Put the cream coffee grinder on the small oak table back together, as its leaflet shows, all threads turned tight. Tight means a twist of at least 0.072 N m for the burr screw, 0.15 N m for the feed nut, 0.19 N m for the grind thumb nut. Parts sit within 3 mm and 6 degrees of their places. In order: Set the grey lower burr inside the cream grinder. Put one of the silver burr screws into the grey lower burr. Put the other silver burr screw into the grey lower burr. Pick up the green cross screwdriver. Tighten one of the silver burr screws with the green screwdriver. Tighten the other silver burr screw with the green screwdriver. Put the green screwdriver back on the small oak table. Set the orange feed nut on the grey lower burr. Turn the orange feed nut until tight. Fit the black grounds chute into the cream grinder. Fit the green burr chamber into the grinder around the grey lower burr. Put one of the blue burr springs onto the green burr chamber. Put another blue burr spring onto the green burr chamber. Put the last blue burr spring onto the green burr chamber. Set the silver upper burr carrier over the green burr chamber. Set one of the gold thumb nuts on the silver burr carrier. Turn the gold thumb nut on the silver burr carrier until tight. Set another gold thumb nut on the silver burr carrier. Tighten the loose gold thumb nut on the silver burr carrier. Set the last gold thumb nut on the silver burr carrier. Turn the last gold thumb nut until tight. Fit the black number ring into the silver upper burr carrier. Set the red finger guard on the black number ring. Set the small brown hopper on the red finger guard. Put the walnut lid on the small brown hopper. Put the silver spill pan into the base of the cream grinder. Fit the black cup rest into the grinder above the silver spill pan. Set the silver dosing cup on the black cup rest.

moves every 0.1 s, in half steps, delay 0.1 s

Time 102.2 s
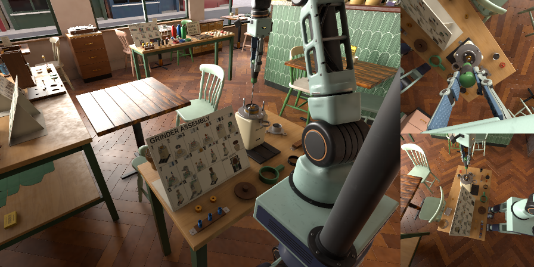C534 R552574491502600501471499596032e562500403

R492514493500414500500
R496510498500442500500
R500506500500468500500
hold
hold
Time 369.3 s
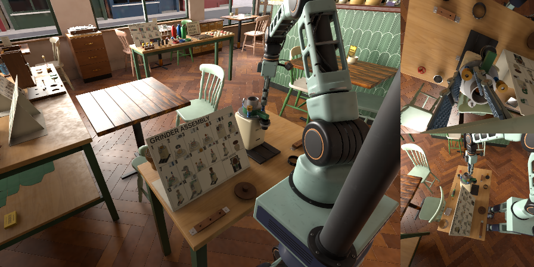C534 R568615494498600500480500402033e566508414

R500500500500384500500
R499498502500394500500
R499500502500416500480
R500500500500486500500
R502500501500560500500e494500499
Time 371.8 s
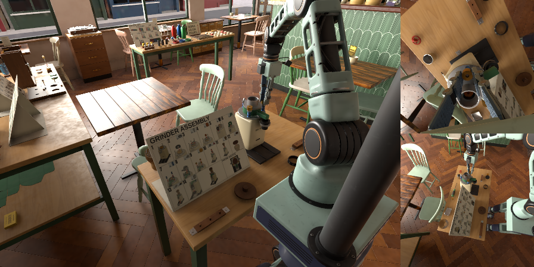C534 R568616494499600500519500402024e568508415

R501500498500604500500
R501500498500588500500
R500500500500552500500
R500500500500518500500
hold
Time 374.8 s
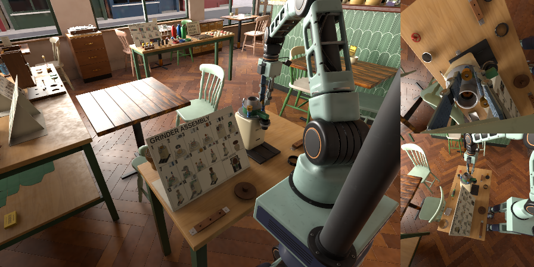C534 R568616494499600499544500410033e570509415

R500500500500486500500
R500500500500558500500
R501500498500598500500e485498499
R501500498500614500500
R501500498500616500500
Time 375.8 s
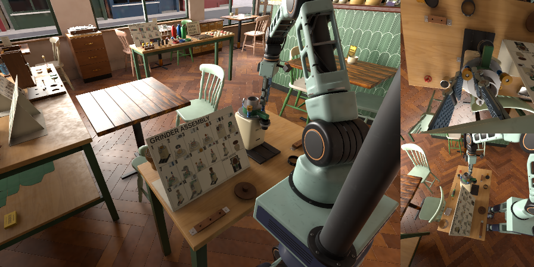C534 R568616494498600501442500418026e563508414

R501500503501402498500
R499500502500388500500
R500500500500384500500e535500503
R500500500500384500500
R500498500500394500500
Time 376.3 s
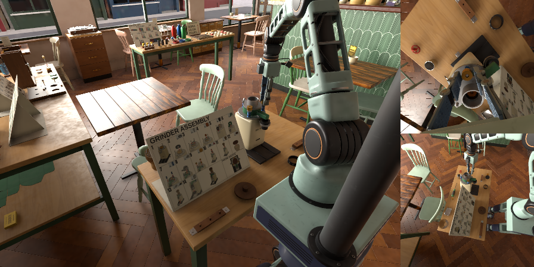C534 R568616494499600500524500403032e569508415

R498500499500416500481
R499500502500486500500
R500500500500560500500
R501500498500598500500
R501500498500614500500
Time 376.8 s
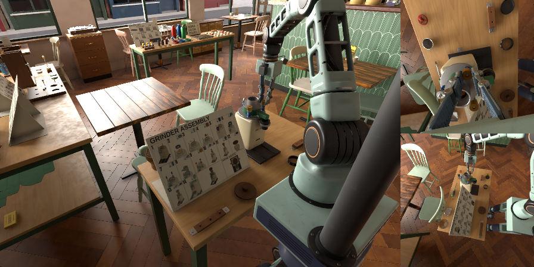C534 R568616494499600500557500418024e571508415

R501500498500616500500
R500500500500474500500
hold
hold
hold
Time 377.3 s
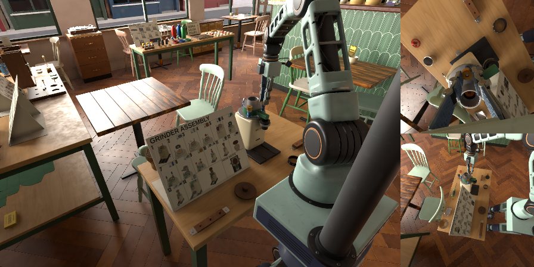C534 R568616494499600500527500404024e568508415

hold
R500500500500506500510
R500500500500512500509
R500500500500514500500
R500500500500512500480
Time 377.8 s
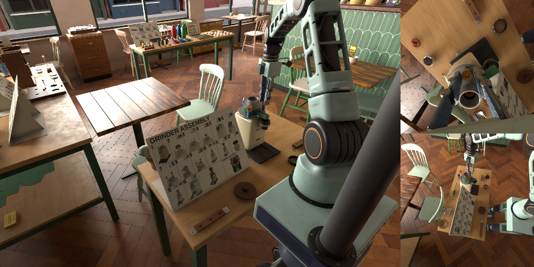C534 R568616494499600500524500403033e568508415

R500500500500508500500
hold
hold
hold
hold
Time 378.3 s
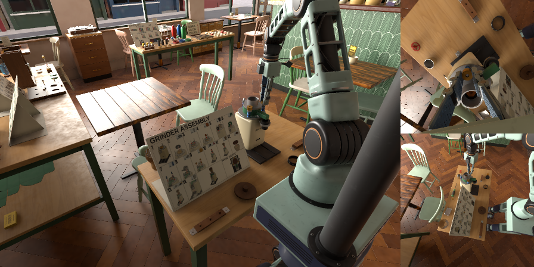C534 R568616494499600500518500402023e568508415

R500500500500502500500
R500500500500510500500
R500500500500520500500
R500500500500518500500
hold
hold
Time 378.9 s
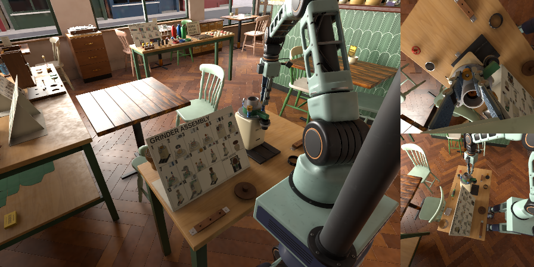C534 R568616494499600500510500400024e567508415

R500500500500504500510
hold
hold
hold
hold
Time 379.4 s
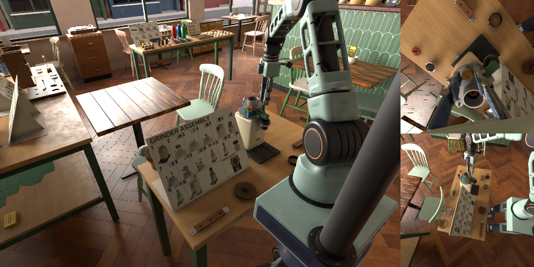C534 R568616494498600500508500400034e567508415

hold
R500480500
R497462501500498500515
R483452507500494500500
R462454516498488499500
R436462527498482499500
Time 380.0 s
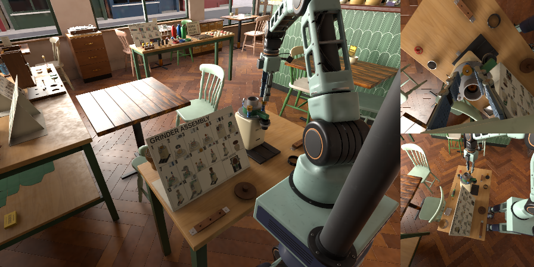C534 R567609495498600500510500400042e567507413

R417470535500476500500
R409476535500472500500
R408482532501470498500
R406502527500468500500
R407524520500466500500
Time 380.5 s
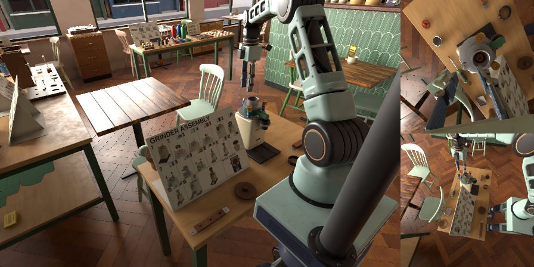C534 R545601503500600499533500405049e559513418

R417548510502466501500
R429566496502468501500
R443580487502470501500e482520513
R449588484502472501500e484520512
R453588482502472501500e483522511
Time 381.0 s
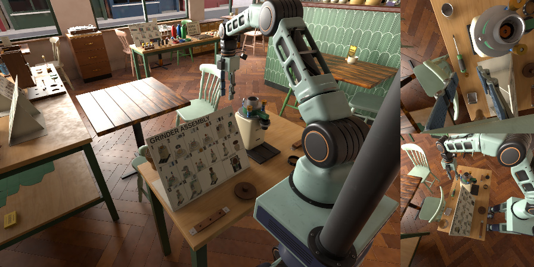C534 R523615504500600499560499420049e550522424

R453586482500472500500
R451588481500472500500
R452588483502474501500
R453586482502474501500
R451586481500472500500
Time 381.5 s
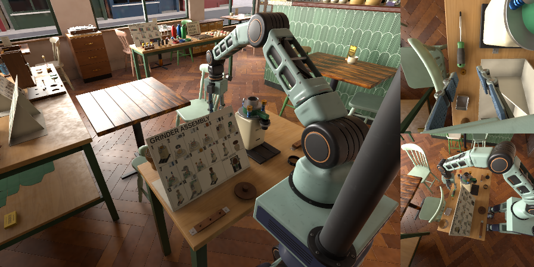C534 R510639499500600500579499439049e544530428

R455586482500474500500
R458582484502476501500
R473564490502484501500
R487546495
R496524498501498503500
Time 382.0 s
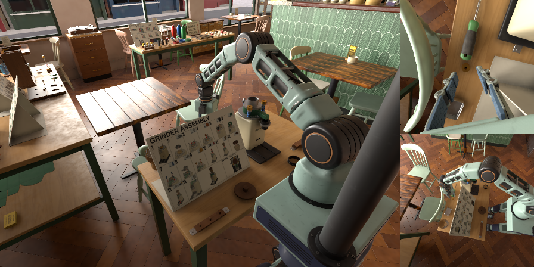C534 R499662494501600500591499458049e536543432

hold
hold
hold
R499514502
R498530504
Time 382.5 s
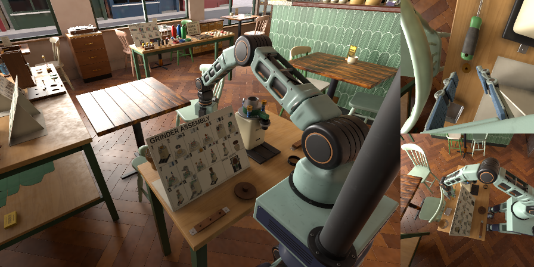C534 R498665494500600500591500459049e536544432

R498538504
R499536502
R502528501
R502518501
R500510500
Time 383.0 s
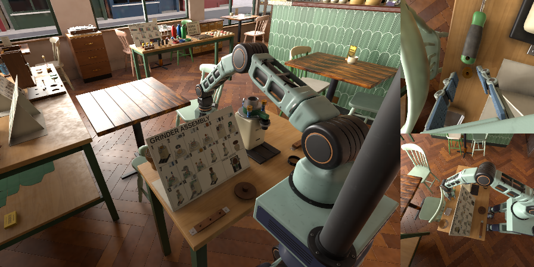C534 R498673495500600500591500459049e535551434

hold
hold
R500498500500500500465
hold
hold
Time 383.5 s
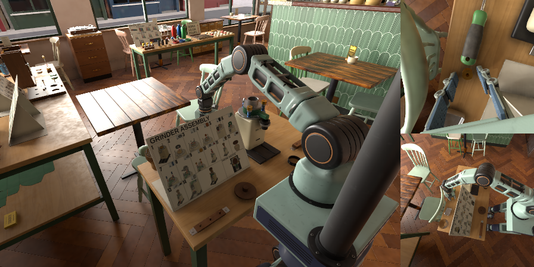C534 R498674495500600500591500459048e535552434

hold
hold
hold
hold
hold
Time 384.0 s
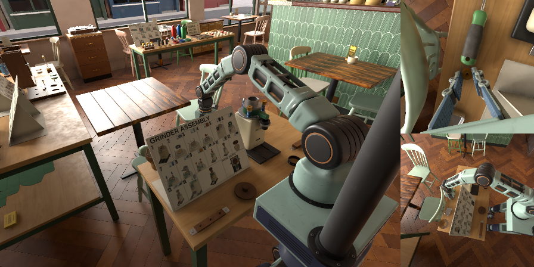C534 R498674495500600500591500459025e535552434

R502480501
R504456500
R517432502500494500500
R531418505498486499500
R541408508498482499500e541440491
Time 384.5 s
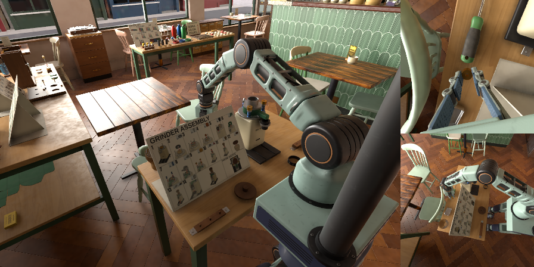C534 R500666495500600501592500460025e537545433

R544406508498482499500e545440488
R545404509498482499500
R545404509498482499500
R545404509498480499500
R545406509498480499500
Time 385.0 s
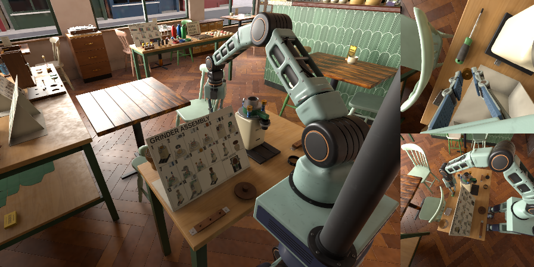C534 R512640497500600500597500477025e548528429

R552408510500482500500
R560414512500482500500
R572426514498480499500
R582438517498480499500
R589450516500482500500
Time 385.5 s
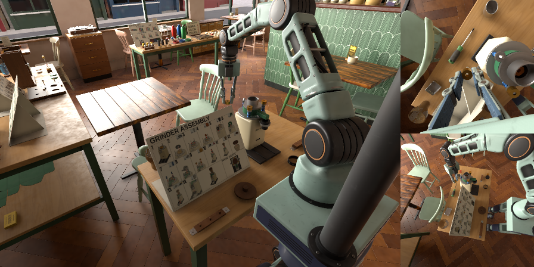C534 R527615500500600500600500496025e559517423

R586460517500482500500
R562490511498488499500
R531518505500494500500
R510520503
R504506502501500498500
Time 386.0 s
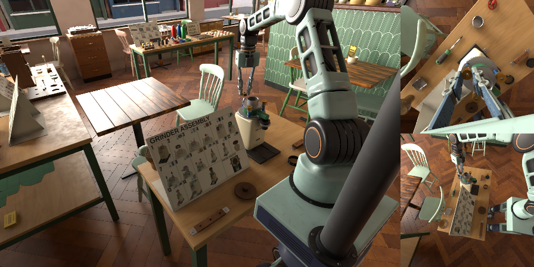C534 R546609504500600500600500509025e568515422

hold
hold
hold
R499504497
R499508497
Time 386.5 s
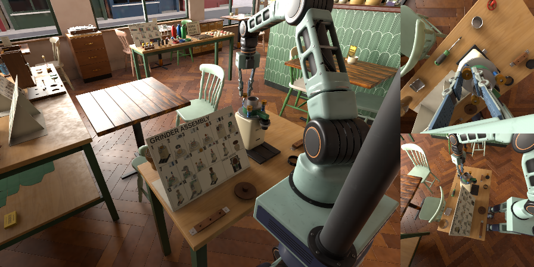C534 R546610504500600500600500509025e568516422

R498510499
R498512499
R500512500
R500510500
R500510500
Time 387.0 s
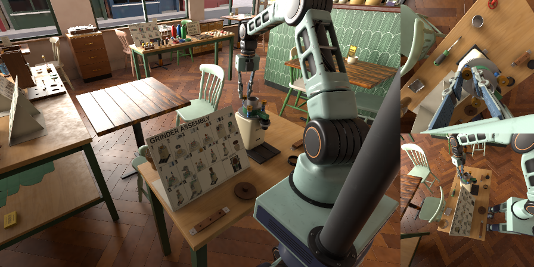C534 R546613504500600500600500509025e568516423

R500508500
R498508499
R500500500
hold
hold
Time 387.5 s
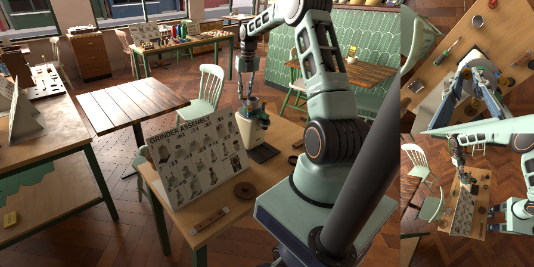C534 R546614504500600500600500509025e568516423

hold
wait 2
R498500499500466500510
R498500499500432500508
R500500500500416500500
R500500500500408500500
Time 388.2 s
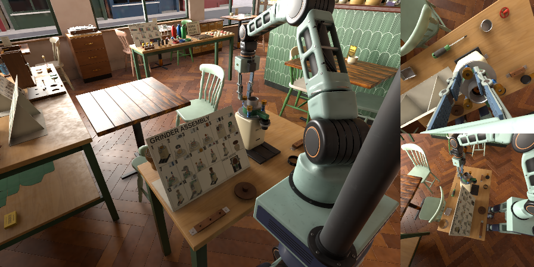C534 R546614504500600501591499542033e569516423

R500500500500406500500
R500500500500406500500
R500500500500412500500
R501500498500430500480
R501500498500494500500
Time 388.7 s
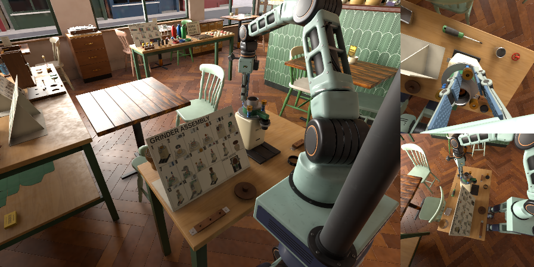C534 R546614504500600501528499596033e575517424

R500502500500562500500
R498500499500598500500e480498498
R498500499500612500500
R498500499499616502500
R498500499499616502500
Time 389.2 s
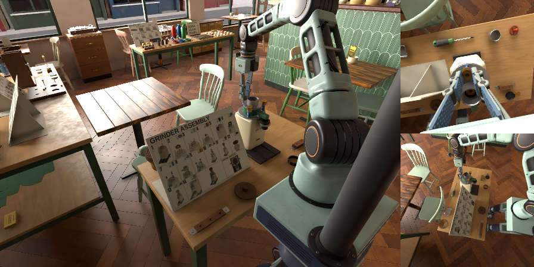C534 R546614504500600501583499556023e572517423

R498500499500608500500
R500500500500586500510
R500500500500516500500
R498500499500442500500
R501502498500402500500
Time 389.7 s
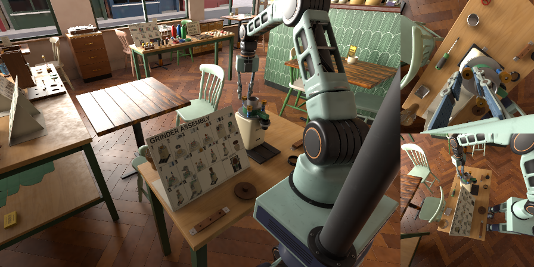C534 R546614504500600501600500503033e566516423

R500502500500386500500
R502500501500384500500e533506506
R500500500500386500500
R500500500500394500500
R500500500500416500480
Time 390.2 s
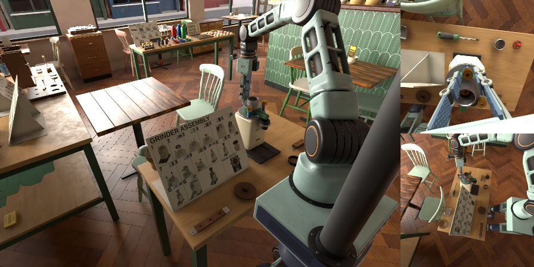C534 R546614504500600501546499589033e574517424

R500500500500486500500
R500500500500558500500
R498500499500598500500
R498500499500612500500
R498500499500616500500e479496498
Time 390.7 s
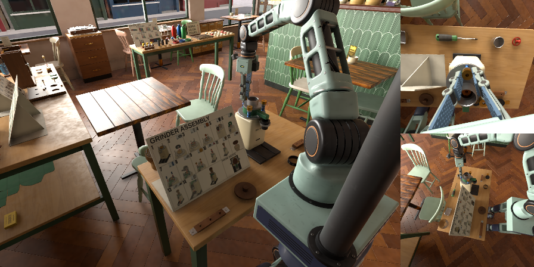C534 R546614504500600501569499572024e573517424

R498500499500614500500
R500500500499606502500
R500500500499584502510
R498500499500514500508
R498500499500442500500
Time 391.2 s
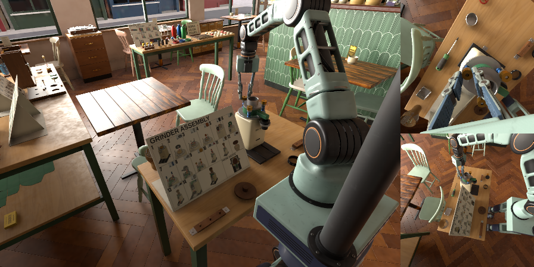C534 R546614504500600500600500491030e567516423

R503500499500402500500
R502500501500388500500
R500500500500384500500
R500500500501384498500
R502500501501394498500
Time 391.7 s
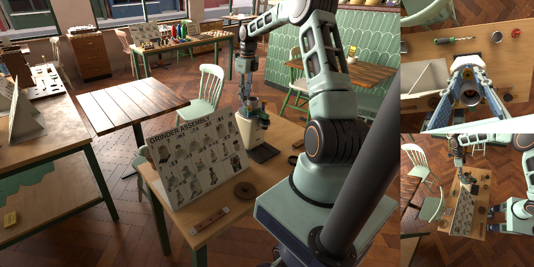C534 R546614504500600501564499577032e572517424

R500498500500416500481
R500500500499486502500e511502501
R500502500500558500500
R501502498500598500500
R501502498500612500500
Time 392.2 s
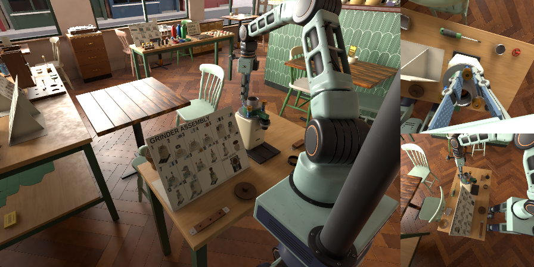C534 R546614504500600501552499586025e574517424

R501502498499616502500
R499502497499618502500
R499502497500610500500
R499502497498586499510e485500499
R499502497498516499508
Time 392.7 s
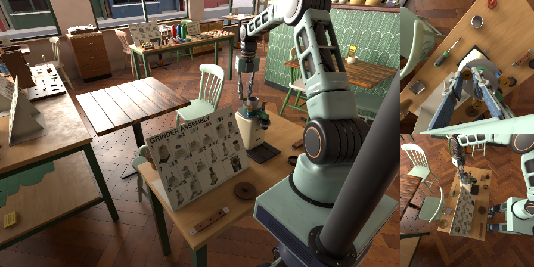C534 R546614504500600501600500499025e567516423

R499502497500442500500
R500500500500404500500
R500498500500390500500
R500500500500384500500
R500500500500384500500
